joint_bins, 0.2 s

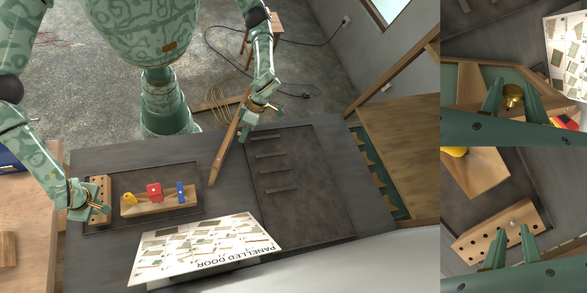R joints 49 54 -82 54 -112 64 -63, 418 -502 108, 0 0 -100, 72 -69 0, 22. L joints 49 14 -55 70 77 -83 -86, 540 41 236, 21 -37 -91, 45 -79 42, 30. Torso joints 558. Base. Camera 743 -330 961, -27 34 -90, 62 78 11

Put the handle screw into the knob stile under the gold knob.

126 122 129 119 130 125 125 50 127 128 127 130 127 128 131 1 128 128 128 128
